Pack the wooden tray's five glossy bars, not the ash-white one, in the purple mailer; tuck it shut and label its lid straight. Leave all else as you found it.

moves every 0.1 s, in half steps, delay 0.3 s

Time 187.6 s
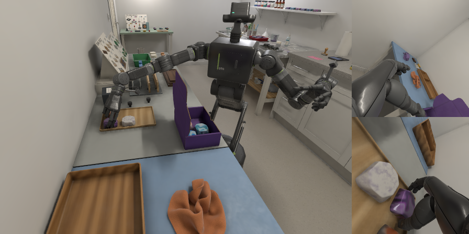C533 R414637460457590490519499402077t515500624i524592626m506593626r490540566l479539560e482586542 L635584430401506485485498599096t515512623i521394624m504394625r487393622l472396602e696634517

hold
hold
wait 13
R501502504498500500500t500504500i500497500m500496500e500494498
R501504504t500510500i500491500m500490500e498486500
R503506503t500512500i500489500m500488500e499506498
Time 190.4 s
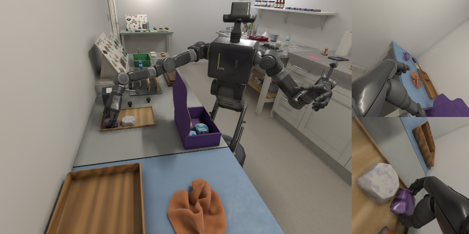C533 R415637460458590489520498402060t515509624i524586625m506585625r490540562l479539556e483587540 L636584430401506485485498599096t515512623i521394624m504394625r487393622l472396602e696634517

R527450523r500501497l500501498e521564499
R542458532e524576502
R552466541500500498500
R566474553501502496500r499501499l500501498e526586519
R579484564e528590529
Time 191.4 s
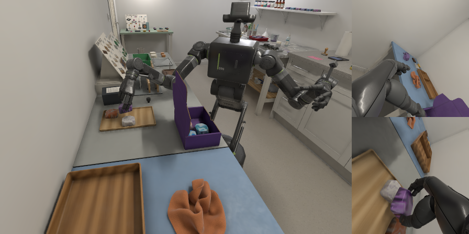C533 R437621478459590489519497402059t515509625i524586625m506582625r490542557l478541551e495625548 L636584430401506486485498599096t515512623i521394624m504394625r487393622l472396602e696635517

R498496501500500500500
hold
hold
R496504499500500498500
hold
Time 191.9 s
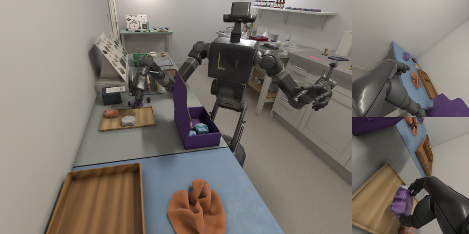C533 R446619485458590489519497402059t515509625i524586625m506582625r490543556l478541551e497629550 L636584431401506485485498599096t515512623i521394624m504394625r487393622l472396602e696634517

R498494501500500500500 L496496501
R498486501
R496480501
R498480500
hold
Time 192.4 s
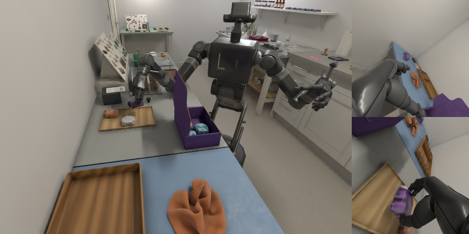C533 R446619485458590489519497402059t515509625i524586625m506582625r490543556l478541551e497628550 L636584431401506485485498599096t515512623i521394624m504394625r487393622l472396602e696634517

L501498502
hold
hold
R500488502
R499476504
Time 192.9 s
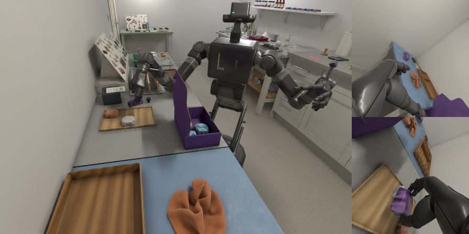C533 R446616484458590489519497402059t515509625i524586625m506582625r490543556l478541551e496627549 L636583431401506485485498599096t515512623i521394624m504394625r487393622l472396602e696634517

R499454504
R499440504
R499428504
R499424504
R501424504
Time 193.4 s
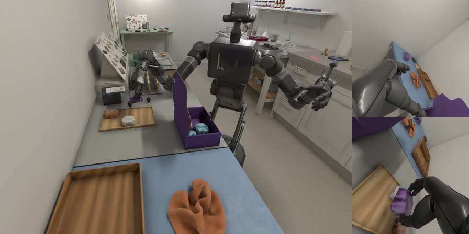C533 R446609484458590489519497402059t515509625i524586625m506582625r490543556l478541551e494622547 L635583431401506485485498599096t515512623i521394624m504394625r487393622l472396602e696634517

R501422504
R499424506
R499430506
R499446504
R501464504
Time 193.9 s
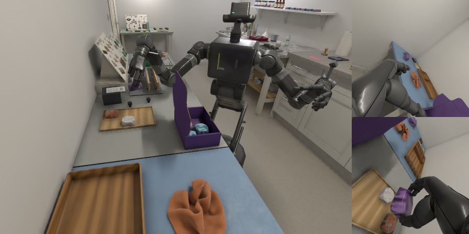C533 R446591485458590489519497402059t515509625i524586625m506582625r490543556l478541551e489609543 L635584430401506485485498599096t515512623i521394624m504394625r487393622l472396602e696634517

R500482502e502486490
R500492502
R500498502
hold
hold
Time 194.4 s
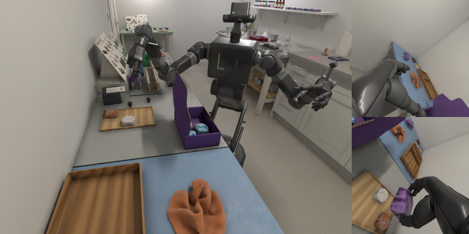C533 R446583485458590489520497402059t515509625i524586625m506582625r490543556l478541551e488603540 L635584430401506485485498599096t515512623i521394624m504394625r487393622l472396602e696634517

hold
hold
R499498504
R497498503
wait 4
R499494504
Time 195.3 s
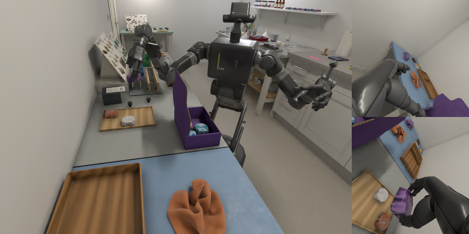C533 R445583485458590489519497402059t515509625i524586625m506582625r490543556l478541551e488603540 L635584430401506485485498599096t515512623i521394624m504394625r487393622l472396602e696634517

R497484505500502500500e490490506
R496470507500506500500e478476513
R496456509500508500500e471464520
R498446510500508498500e465456527
R504442509500508498500t500520498m501494500e459448533
R513446507e460450538
R523454506e461454544
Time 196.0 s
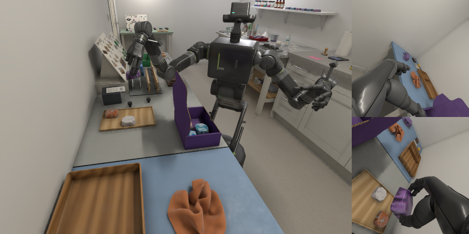C533 R445577486458590491516498401059t515509625i524586625m506582625r490543556l478541551e482596544 L635583430401506486485498599096t515512623i521394624m504394625r487393622l472396602e696634517

R534472504499498498500e461464552
R546496505499496498500e458474564
R556526505499492498500e459494577
R561560510500488498500t503520498i498487499m500493499e457502595
R561586519501488496500e460510610
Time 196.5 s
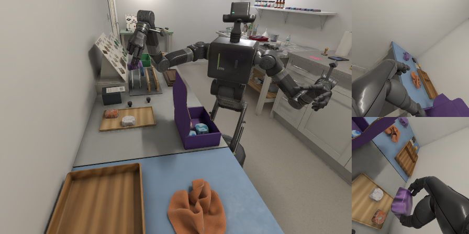C533 R450567487458591493513498401059t514510624i524586625m507582626r490543556l478541551e472586556 L635584430401506486485498599096t515512623i521394624m504394625r487393622l472396602e696634517

R557602530501490496500e466512615
R552608539499492496500e477510616
R547604546e484506609
R542596549501498496500e491500599
R536584548501500496500e495496583
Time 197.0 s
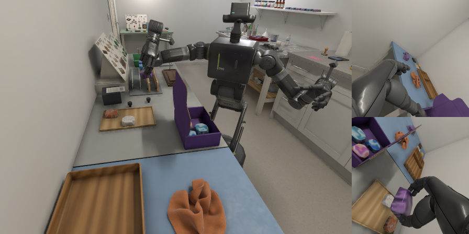C533 R464585491460591490520499402059t515510625i524586625m507582626r490543556l478541551e463587581 L635583431401506486485498599096t515512623i521394624m504394625r487393622l472396602e696634517

R529568542500502498500e498492567
R522554536e502494552
R518536527500502498500e503494538
R510520517
R504508507
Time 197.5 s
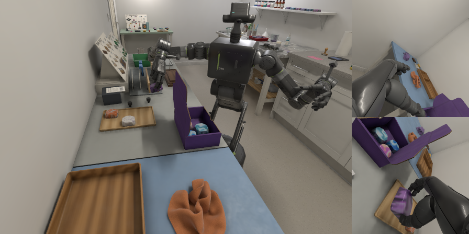C533 R473606502461592491520499402059t515510625i524586625m506582626r490543556l478541551e462586601 L635583431401506485485498599096t515512623i521394624m504394625r487393622l472396602e696635517

hold
hold
hold
hold
hold
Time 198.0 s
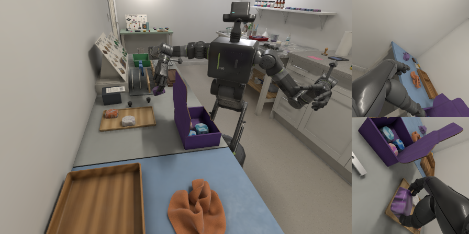C533 R475610505462592491520499402059t515510625i524586625m506582626r490543556l478541551e462586603 L635583431401506485485498599096t515512623i521394624m504394625r487393622l472396602e696634517

hold
R500498498
hold
R500498498
hold
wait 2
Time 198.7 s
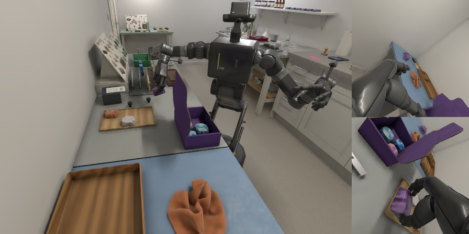C533 R475610505462592491520499402059t515510625i524586625m506582626r490543556l478541551e462586603 L635583431401506485485498599096t515512623i521394624m504394625r487393622l472396602e696634517

R514500501
R531502501
R560508500
R582512499
R606516496
R615518492
R609516474e511518394
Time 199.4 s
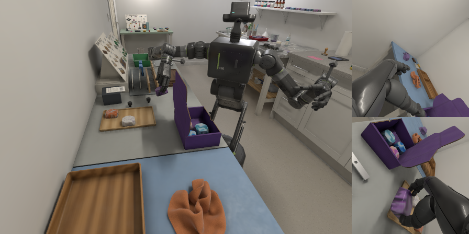C533 R483611505462592491520499402059t515510625i524586625m506582626r490543556l478541551e462588599 L635583431401506485485498599096t515512623i521394624m504394625r487393622l472396602e696634517

R592512452498502501500e518514383
R566506421
R547502398500500502500
R533500380
R526500375500500502500
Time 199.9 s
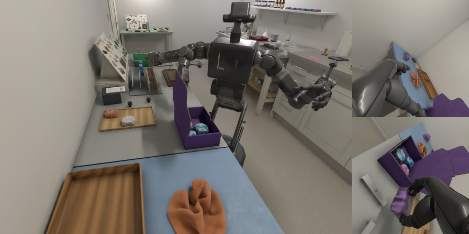C533 R508615498461592490519498402059t515510625i524586625m506582626r490543556l478541551e466592573 L636583431401506485485498599096t515512623i521394624m504394625r487393622l472396602e696634517

R523500370
R521498369497498503500
R518498371497498503500
R520498373497498503500e566480419
R517498385
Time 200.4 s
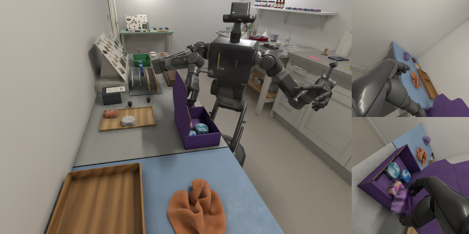C533 R517616468460591492519499402059t515510625i524586625m506582626r490543556l478541551e479592547 L636584430401506485485498599096t515512623i521394624m504394625r487393622l472396602e696634517

R515498401497500503500
R509498428
R505496454
R499496479
hold
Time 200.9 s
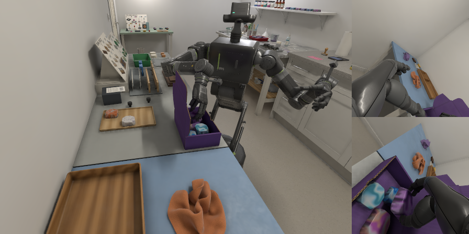C533 R522616439458590491519499402059t515510625i524586625m506582626r490543556l478541551e495588530 L636584430401506485485498599096t515512623i521394624m504394625r487393622l472396602e696634517

hold
hold
hold
hold
hold
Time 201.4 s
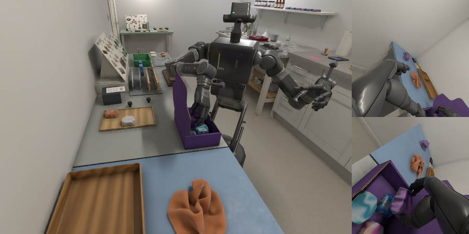C533 R522616435457590490519499402059t515510625i524586625m506582626r490543556l478541551e497588529 L635584430401506485485498599096t515512623i521394624m504394625r487393622l472396602e696634517

hold
R499496504
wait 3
R494508501
R486524497
R479546495
R475558492
R481562495
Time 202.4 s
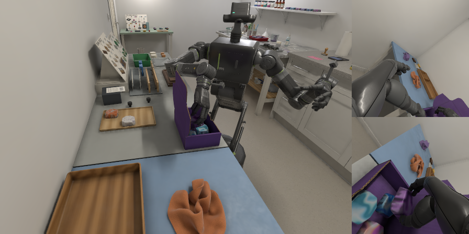C533 R521618434457590490519498402059t515510625i524586625m506582626r490543556l478541551e497589529 L636584430401506485485498599096t515512623i521394624m504394625r487393622l472396602e696634517

R488552497
R496534501
R499520504
hold
hold
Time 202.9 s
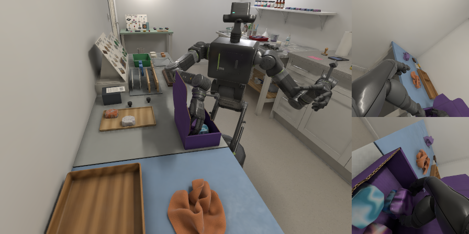C533 R517631433457590490519498402059t515509625i524585625m506582625r490543556l478541551e497596530 L636583431401506485485498599096t515512623i521394624m504394625r487393622l472396602e696634517

hold
hold
Rt501510499i499494500m501497500
R497508503t500501500i500501500m500499500
R499496504t500499500m500501500
R503480507t500499500i500502500m500502501
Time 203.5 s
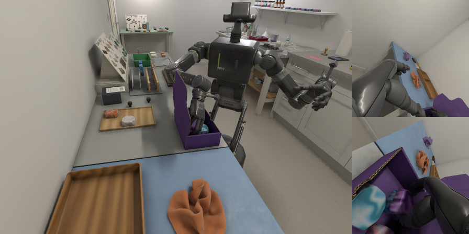C533 R518631433457590488519497402059t515509625i523585625m506582624r490543556l478541551e496597531 L636583431401506485485498599096t515512623i521394624m504394625r487393622l472396602e696634517

R510456517t500498500i500502500m500503501
R517434533t500497500i500502500m500503500e485466505
R513434565500500498500t500494500i500506500m500509500r500498503l500500502
R503450593i500504500m501508500r500497504l500499503
R488474620500500498500r500498507l501498506
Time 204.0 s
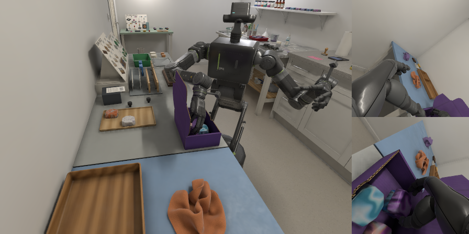C533 R519625435457590490519498402066t515506624i523589625m505585625r490543556l478541551e495593531 L635584430401506486485498599096t515512623i521394624m504394625r487393622l472396602e696634517

R477490639501500496500l500499504
R474498646r500500504l500500503e426510594
R473498648503500497500l500500502e431504601
R473498648r500500502e440500605
R474498646503500497500l501500502e447500611
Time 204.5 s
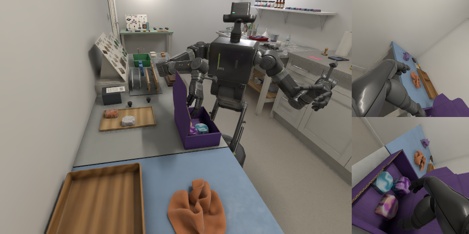C533 R517618464459591489520497402076t515501624i524593625m506592625r490540564l478540557e478594548 L635584431401506486485498599096t515512623i521394624m504394625r487393622l472396602e696634517

R471500641e453496618
R464502633503502497500r500500501
R444504608l500499501
R420508576
R392512538502500499500
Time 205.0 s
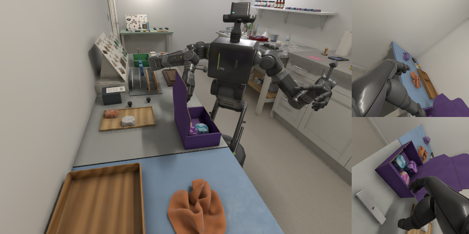C533 R509618501461592489520497402076t515501624i524593625m506593625r490540566l479540559e465593577 L636583431401506486485498599096t515512623i521394624m504394625r487393622l472396602e696634517

R371514508
R359514487
R358514474
R358512466500502502500
R361512461
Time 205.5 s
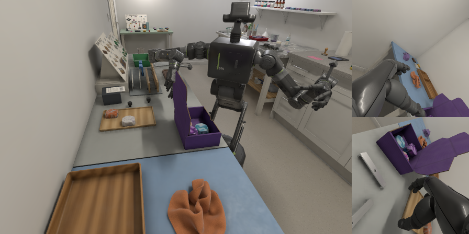C533 R483620507462592490520498402076t515501624i524593625m506593625r490540566l479539560e463589604 L636583431401506485485498599096t515512623i521394624m504394625r487393622l472396602e696634517

R363512455499502504500e497502470
R366512452499502504500
R366510450499502504500
R366512452499502504500
R367512452499502506500
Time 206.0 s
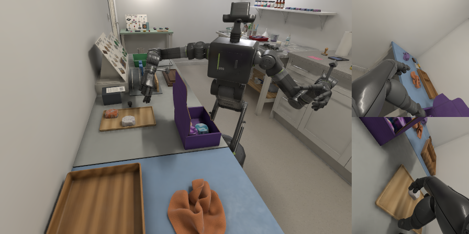C533 R449624497461591491518498402076t515501624i524593625m506593625r490540566l479539560e463590601 L635583431401506485485498599096t515512623i521394624m504394625r487393622l472396602e696634517

R371514453
R392518460
R415520468499500504500
R449520480
R474514490
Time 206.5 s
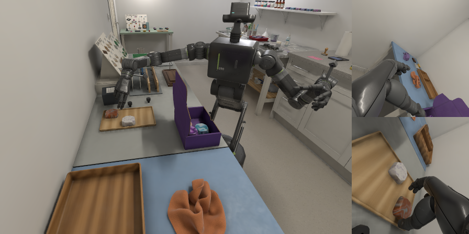C533 R417628486459591491517498401076t515501624i524593625m506593625r490540566l479539560e464592582 L635583431401507485485498599096t515512623i521394624m504394625r487393622l472396602e696634517

R493508496
hold
hold
hold
hold
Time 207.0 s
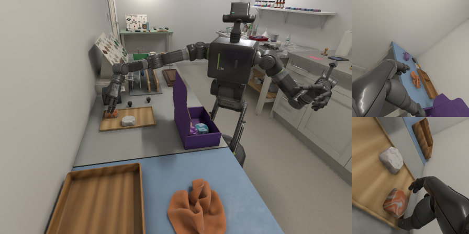C533 R409631483457590491517498401076t515501624i524593625m506593625r490540566l479539560e466593574 L635583431401507485485498599096t515512623i521394624m504394625r487393622l472396602e696634517

hold
hold
R502496500
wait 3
R502504500500504500500
R502512500
R502520500500504500500
R500524502
R501522502500502500500
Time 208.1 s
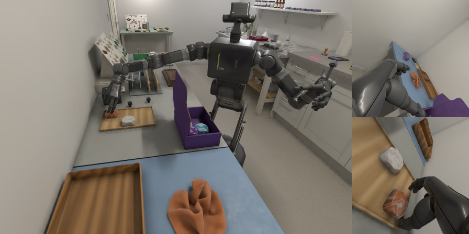C533 R410632483457590492515498401076t515501624i524593625m506593625r490540566l479539560e466594575 L635583431401506485485498599096t515512623i521394624m504394625r487393622l472396602e696634517

R500516502
hold
hold
R502498500
hold
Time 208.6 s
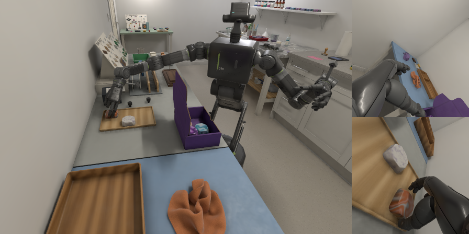C533 R410637483457590492514498401076t515501624i524593625m506593625r490540566l479539560e466596575 L635583431401507485485498599096t515512623i521394624m504394625r487393622l472396602e696634517

hold
R500502502t500505500i500494500m500494500
R500504502t500511500i500489500m500488500
R501506502t500512500i500488500m500488500
R501506502t500511500i500489500m500490500
Rt500506500i500498500m500499500r500500499l500500499
R499506504t502514499i500495499m500497499r500500497l501500497
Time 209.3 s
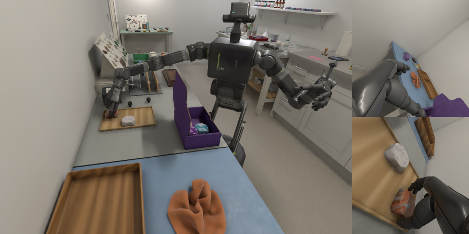C533 R410638483457590492514498401061t515508624i524584625m506583625r490540566l479539560e466596575 L635583431401507485485498599096t515512623i521394624m504394625r487393622l472396602e696634517

Rt502521498i499492499m500494498
R500502502i499490500m500492499r500500497l501501497
R500490500t503521498i499487500m500489499r500500497l501501497
R502472500r500500497
R509448504500498500500r500500497l500500498e493474513
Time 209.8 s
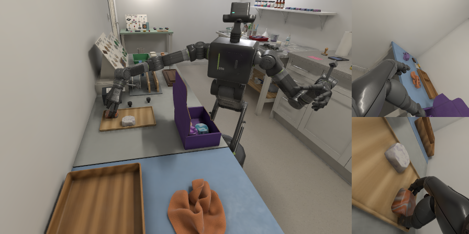C533 R410638483457590492514498401059t514509624i523584625m506583625r490540564l479539557e466596575 L635583431401506485485498599096t515512623i521394624m504394625r487393622l472396602e696634517

R520430509
R545428519t500522498r500501497l500500498
R570440527500498498500
R596460535
R614478541501498496500r500501498l500501499
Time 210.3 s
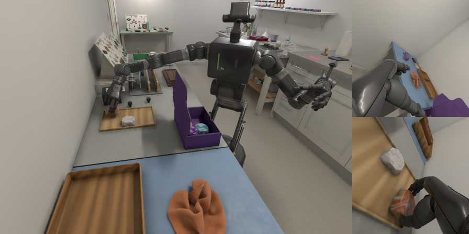C533 R412629484457590492515498401059t516509625i523584626m506582625r490540559l479540554e464591579 L635583431401507486485498599096t515512623i521394624m504394625r487393622l472396602e696634517

R625490546501498496500
R627492547501496496500
R627490545501496496500r499501499l500501499
R627490545
R626492542501498496500
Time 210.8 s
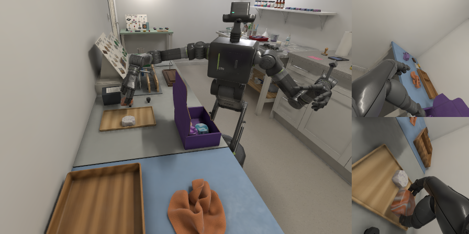C533 R438621493458591492516498401059t515509625i523583626m506582625r490542556l478541552e462590598 L635583431401506486485498599096t515512623i521394624m504394625r487393622l472396602e696634517

R628492541501498494500e500488525
R629490537
R628488531501498496500
R630486523
R630486514
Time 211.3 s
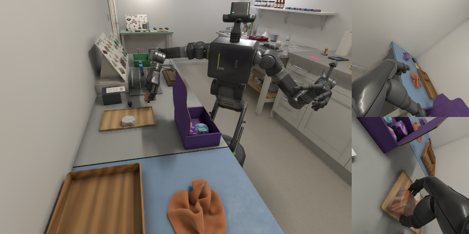C533 R469620504461592491519498402059t515509625i523583626m506582625r490542556l478542551e463588606 L635583431401506485485498599096t515512623i521394624m504394625r487393622l472396602e696635517

R621486500
R607488480
R584490448500500502500e514510374
R562496420
R541498395501500502500
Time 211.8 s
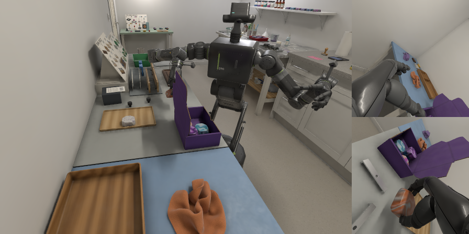C533 R500617508462592490519498402059t515509625i523583626m506582625r490542556l478542551e463591589 L636583431401506485485498599096t515512623i521394624m504394625r487393622l472396602e696635517

R529500379501500502500
R523498370499498504500
R522500372497498503500
R519500383497500503500
R515500401497500503500e545490431
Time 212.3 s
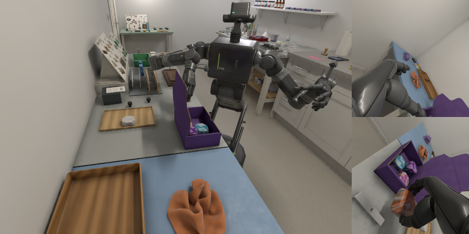C533 R513616484460591492519499402059t515509625i523583626m506582625r490542556l478542551e471592559 L636584431401506485485498599096t515512623i521394624m504394625r487393622l472396602e696634517

R511498427
R505496454
R501498480
hold
hold
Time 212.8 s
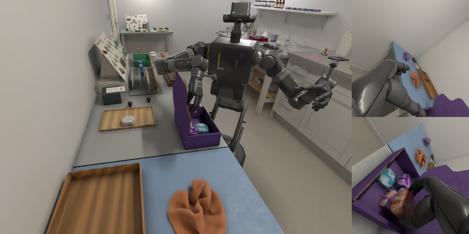C533 R518617459458590491519499402059t515509625i523583626m506582625r490542556l478542551e482591543 L636584430401506485485498599096t515512623i521394624m504394625r487393622l472396602e696634517

hold
hold
hold
hold
R497498503
hold
